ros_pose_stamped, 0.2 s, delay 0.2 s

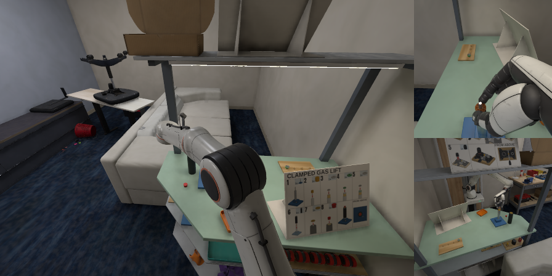R 697 193 225, 56 -14 -81, -23 -97 0, 3, tips 21 53 176, 22 92 178, 9 62 92, -14 58 81, -31 58 74. Base. Camera 31 164 762, 83 6 -56, 7 -100 0
pose: {position: {x: 0.6965, y: 0.1932, z: 0.2254}, orientation: {x: 0.946, y: -0.112, z: 0.303, w: 0.037}}
gripper: {position: 0.0025}
thumb: {thumb_x: 0.0212, thumb_y: 0.0531, thumb_z: 0.1760}
index: {index_x: 0.0215, index_y: 0.0918, index_z: 0.1779}
middle: {middle_x: 0.0092, middle_y: 0.0620, middle_z: 0.0915}
ring: {ring_x: -0.0138, ring_y: 0.0584, ring_z: 0.0814}
little: {little_x: -0.0307, little_y: 0.0583, little_z: 0.0738}
base: {forward: 0.0000, left: 0.0000, turn_left: 0.000}

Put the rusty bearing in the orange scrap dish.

pose: {position: {x: 0.6888, y: 0.1917, z: 0.2486}, orientation: {x: 0.949, y: -0.113, z: 0.293, w: 0.034}}
gripper: {position: 0.0000}
thumb: {thumb_x: 0.0224, thumb_y: 0.0610, thumb_z: 0.1740}
index: {index_x: 0.0226, index_y: 0.0831, index_z: 0.1758}
middle: {middle_x: 0.0093, middle_y: 0.0640, middle_z: 0.0896}
ring: {ring_x: -0.0148, ring_y: 0.0604, ring_z: 0.0794}
little: {little_x: -0.0307, little_y: 0.0593, little_z: 0.0718}
base: {forward: 0.0001, left: -0.0001, turn_left: 0.000}
